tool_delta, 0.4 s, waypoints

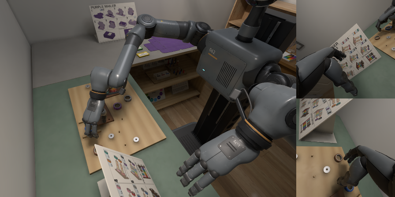R -180 568 378, 0 100 1, -33 1 -94, 61, tips 16 8 123, 27 86 125, 6 86 125, -13 40 67. L 158 391 151, 0 100 0, 90 0 44, 96, tips 17 13 122, 29 -106 123, 6 -107 125, -18 -107 121. Base. Camera 660, 4 71 70, 100 -5 0

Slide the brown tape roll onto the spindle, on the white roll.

R523566529499500471499t500502500i500499500m500499500r500500499 L500500500500500500500 B500500500
